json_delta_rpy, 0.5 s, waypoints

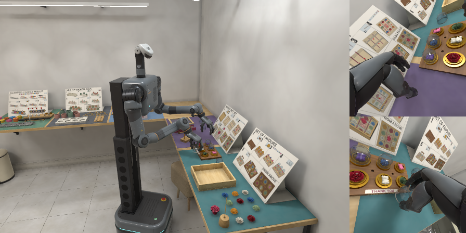R 452 2 70, 0 -1 -100, 98 -19 0, 43, tips 17 17 123, 26 77 125, 6 76 124, -13 42 57. L 502 276 88, -1 0 -100, -95 31 1, 64, tips 16 -7 124, 27 -87 125, 6 -87 125, -13 -40 66. Base. Camera 652 -1449 871, -23 91 -35, 97 24 -1

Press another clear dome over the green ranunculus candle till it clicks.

{"right": {"position": {"x": 59.2, "y": 5.1, "z": 5.7}, "rotation": {"roll": -0.1, "pitch": -0.1, "yaw": -16.3}, "grip": 0.28, "thumb": {"thumb_x": 2.0, "thumb_y": 20.9, "thumb_z": -4.0}, "index": {"index_x": -1.0, "index_y": -12.0, "index_z": -2.1}, "middle": {"middle_x": 0.0, "middle_y": -8.2, "middle_z": -2.1}, "ring": {"ring_x": 0.0, "ring_y": 1.0, "ring_z": 0.0}}, "left": {"position": {"x": -27.7, "y": 119.7, "z": 1.5}, "rotation": {"roll": 0.0, "pitch": -0.1, "yaw": -10.1}, "grip": 0.67, "thumb": {"thumb_x": 0.1, "thumb_y": 0.4, "thumb_z": 0.0}, "index": {"index_x": -0.2, "index_y": -0.5, "index_z": 0.0}, "middle": {"middle_x": 0.0, "middle_y": -0.2, "middle_z": 0.0}, "ring": {"ring_x": -0.2, "ring_y": -0.2, "ring_z": -0.7}}, "base": {"forward": -0.2, "left": 0.0, "turn_left": 0.0}}
